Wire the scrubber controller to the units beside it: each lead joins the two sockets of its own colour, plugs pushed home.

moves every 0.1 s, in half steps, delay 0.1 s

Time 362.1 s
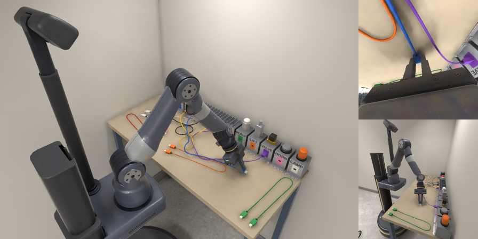C536 R568724454546586479558489580017e497605446

R498430501
R492422509500496500500
R480426523498490501500
R458442550498480501500
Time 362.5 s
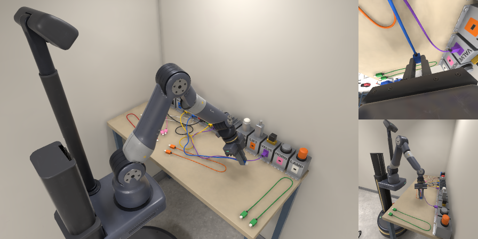C536 R566709457546587480556489582017e487597442

R438460575500472503500
R429470589500468503500
R424472593498466504500
R423474591498464504500
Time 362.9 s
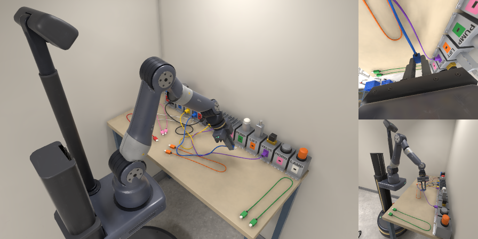C536 R552702475548587490536491593017e475593444

R422476593498464504500
R423480591500464503500
R423484591500464503500
R422488593497464503500
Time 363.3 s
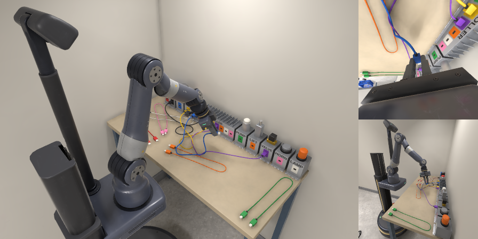C536 R535697495548588502509493599017e466590446

R421490595497464503500
R423496594498464504500
R427500593498464504500
R435502584498468501500
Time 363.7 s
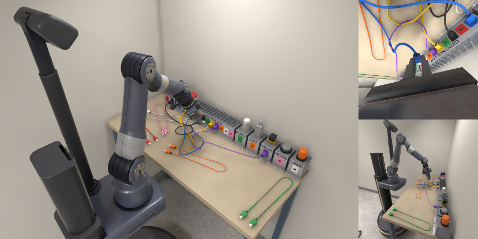C536 R519696516544589512483496598017e462591452

R446504569498474501500
R461502547500482503500
R478502527501490502500
R489500512
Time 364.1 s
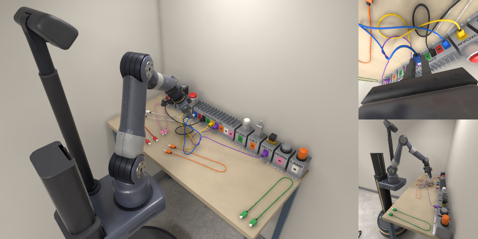C536 R510697528541589517469496595017e460593456

hold
hold
hold
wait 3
R495500510500496500500
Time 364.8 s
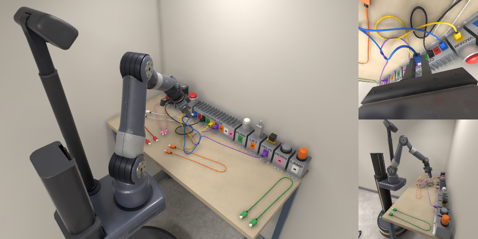C536 R509697528541589518468496595017e460593457

R484500524498492501500
R470504548498486501500
R457508572498480501500
R446516590497474500500
